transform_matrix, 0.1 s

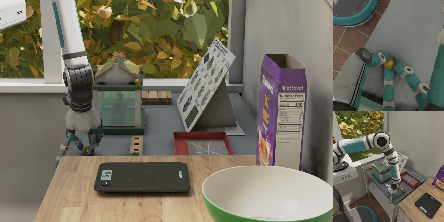R 448 -172 22, -3 34 -94, 97 -22 -12, 13, tips 0 -13 145, 106 -35 135, 9 12 147, -8 12 146, -106 -34 135. Base. Camera 809 -1714 594, -7 96 -28, 100 8 1
matrix: 0.248 0.968 -0.034 0.448 0.914 -0.222 0.338 -0.172 0.320 -0.115 -0.940 0.022; gripper: 0.013; thumb: 0.000 -0.013 0.145; index: 0.106 -0.035 0.135; middle: 0.009 0.012 0.147; ring: -0.008 0.012 0.146; little: -0.106 -0.034 0.135
base: 0.000 0.000 0.000

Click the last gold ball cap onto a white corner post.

matrix: 0.248 0.968 -0.034 0.448 0.914 -0.222 0.339 -0.173 0.321 -0.115 -0.940 0.028; gripper: 0.010; thumb: 0.000 0.014 0.125; index: 0.100 -0.033 0.139; middle: -0.008 -0.011 0.127; ring: 0.007 -0.009 0.128; little: -0.100 -0.032 0.139
